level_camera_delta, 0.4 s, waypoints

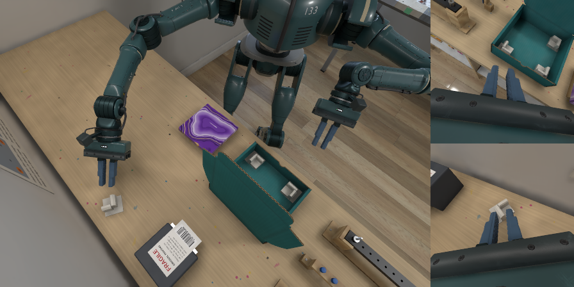R -275 633 212, -8 62 -78, -100 -1 10, 16. L 340 571 320, -29 70 -65, -91 0 40, 16. Base. Camera 710, 5 88 48, 100 -5 0

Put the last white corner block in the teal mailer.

R503544475500499500523 L500500500 B500500500
